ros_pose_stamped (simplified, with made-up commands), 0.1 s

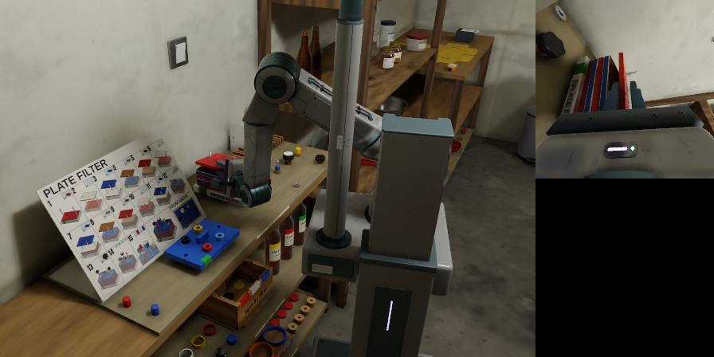R 206 536 126, 71 70 -10, 19 -5 98, 19. Base. Camera -1087 77 833, 85 20 -48, 23 -97 0
pose: {position: {x: 0.2060, y: 0.5361, z: 0.1257}, orientation: {x: 0.344, y: 0.656, z: 0.639, w: 0.207}}
gripper: {position: 0.0186}
base: {forward: 0.0000, left: 0.0000, turn_left: 0.000}

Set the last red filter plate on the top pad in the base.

pose: {position: {x: 0.1998, y: 0.5352, z: 0.1275}, orientation: {x: 0.344, y: 0.656, z: 0.640, w: 0.207}}
gripper: {position: 0.0245}
